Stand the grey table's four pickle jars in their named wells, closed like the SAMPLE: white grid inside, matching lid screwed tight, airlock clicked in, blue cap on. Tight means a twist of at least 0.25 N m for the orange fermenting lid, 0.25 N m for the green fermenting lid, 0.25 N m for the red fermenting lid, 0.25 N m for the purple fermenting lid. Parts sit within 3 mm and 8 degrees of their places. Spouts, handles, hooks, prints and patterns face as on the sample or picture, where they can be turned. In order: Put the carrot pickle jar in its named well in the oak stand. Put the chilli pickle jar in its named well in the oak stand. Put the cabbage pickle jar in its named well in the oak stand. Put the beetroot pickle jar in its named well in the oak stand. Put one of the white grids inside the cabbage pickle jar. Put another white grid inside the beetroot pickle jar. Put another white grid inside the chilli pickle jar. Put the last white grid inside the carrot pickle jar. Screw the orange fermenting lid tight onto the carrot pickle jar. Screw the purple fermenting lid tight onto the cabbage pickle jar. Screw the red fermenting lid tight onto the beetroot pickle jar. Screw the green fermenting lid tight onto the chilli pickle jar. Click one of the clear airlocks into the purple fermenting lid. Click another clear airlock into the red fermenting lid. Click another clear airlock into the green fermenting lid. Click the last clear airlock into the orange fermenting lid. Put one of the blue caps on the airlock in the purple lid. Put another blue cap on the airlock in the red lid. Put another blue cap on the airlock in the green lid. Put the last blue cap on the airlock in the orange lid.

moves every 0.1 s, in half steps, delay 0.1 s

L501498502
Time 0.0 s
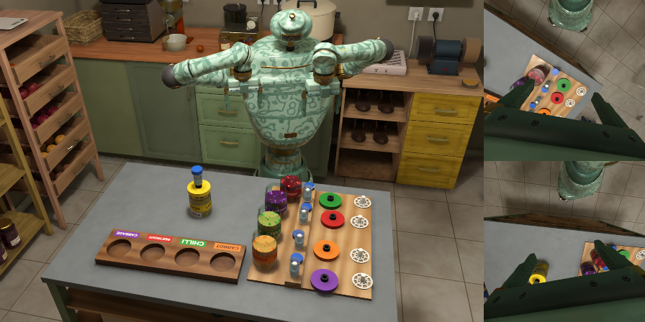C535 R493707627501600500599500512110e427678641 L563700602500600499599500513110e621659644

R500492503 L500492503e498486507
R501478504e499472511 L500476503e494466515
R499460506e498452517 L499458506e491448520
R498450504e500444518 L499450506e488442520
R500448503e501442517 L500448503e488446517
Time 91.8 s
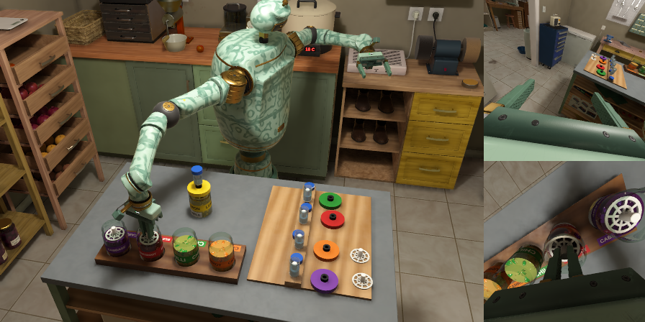C535 R416755506502600499413502549012e429683576 L643716713514534407401500485110e576701807

hold
hold
R500502500500500500512
hold
hold
hold
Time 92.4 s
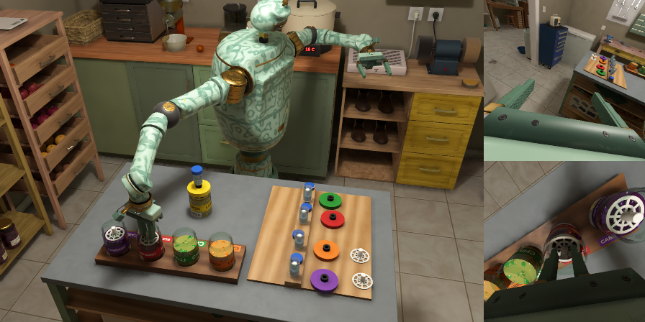C535 R416756506502600499413502549024e429683576 L643716713514534407401500485110e576701807

R498492501
R498484501
R500476500
R500468500
R515466496498500501500
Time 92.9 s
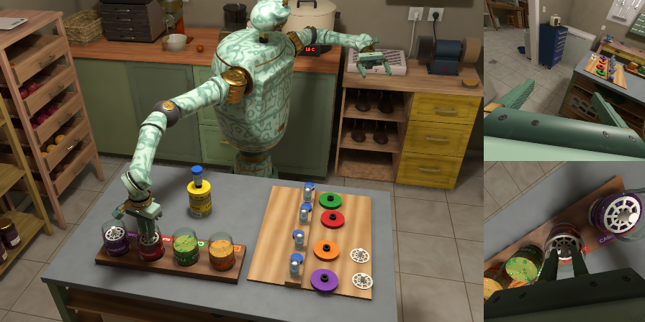C535 R416751506502600499413502549024e428682577 L643716713514534407401500485110e576701807

R539468491497500503500
R566476482494500505503
R585486477492500506500
R598494474491500508505e513502487
R599496473489500506500
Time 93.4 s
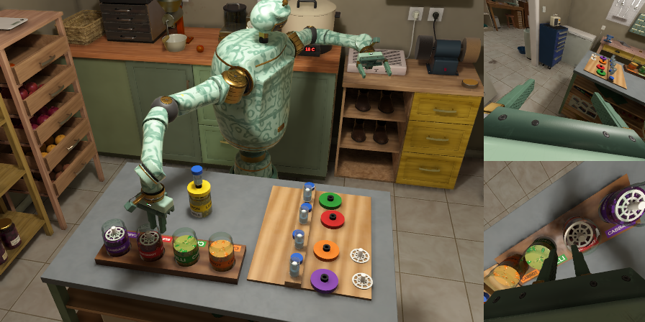C535 R431746503497600495413500549029e429679576 L643716713514534407401500485110e576701807

R599496473491502505500
R601496475491502505500
R599498473489500506503
R599500473489500506500
R598500474489500506500
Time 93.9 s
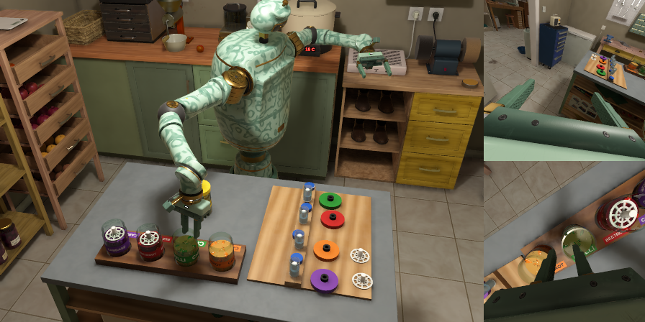C535 R458745495491599486413500550032e438683569 L643716713514534407401500485110e576701807

R599500473489500506500
R599500473488502505500
R602500473488502505500
R599502473487500506504
R599508473488500507500
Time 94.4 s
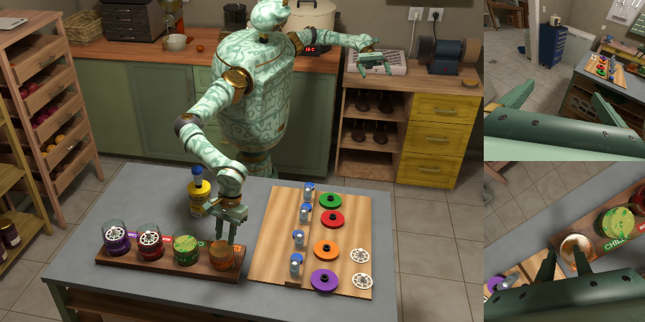C535 R487745487485596476414500551034e454690560 L643716713514534407401500485110e576701807

R596512475488500507500e582522477
R588518477489500506500
R569518483493500504500
R545518489496500501500
R523510494496500501500
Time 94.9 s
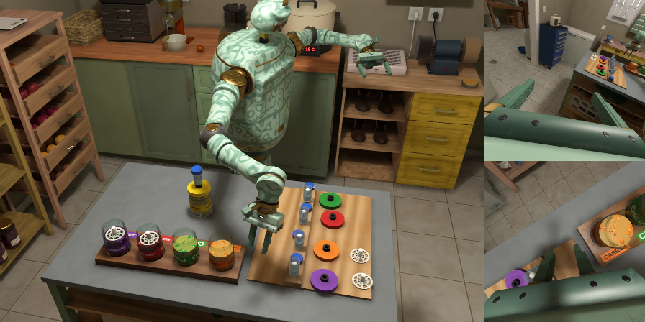C535 R506748482481593470414499552036e473696556 L643716713514534407401500485110e576701807

R509504498
hold
hold
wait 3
R497500500
hold
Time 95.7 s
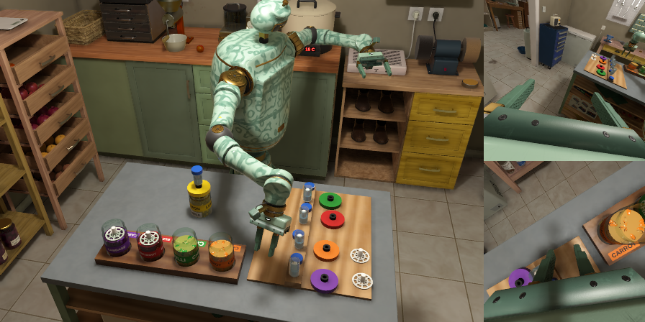C535 R508750482481593468414500551036e474696556 L643716713514534407401500485110e576701807

R498498501
R498498501
hold
hold
B502501501
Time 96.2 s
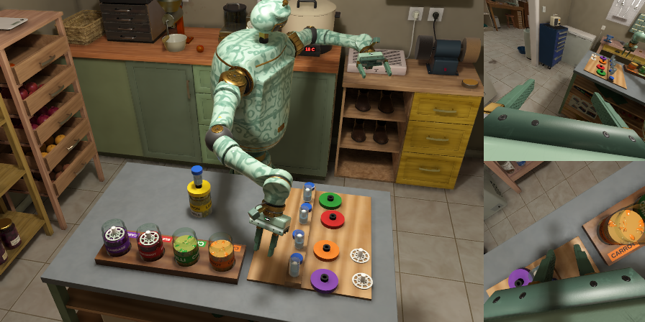C535 R508749482481593468414500551036e474696556 L643716713514534407401500485110e576701807

B506502503
B511503506
B516505509
B520506510
B523508512
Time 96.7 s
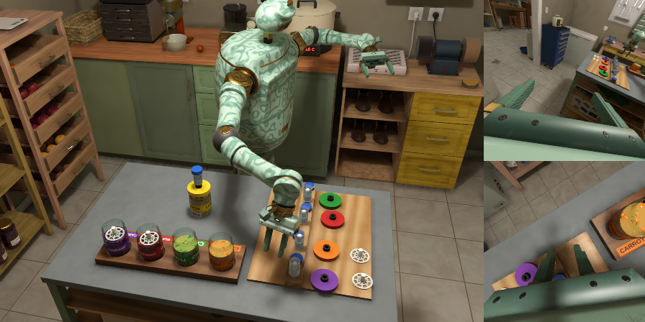C535 R519749480481593468413500549036e483696554 L649716715516534407401500483110e580701807

B525508513
B528509515
B529509516
B531510516
B530510516
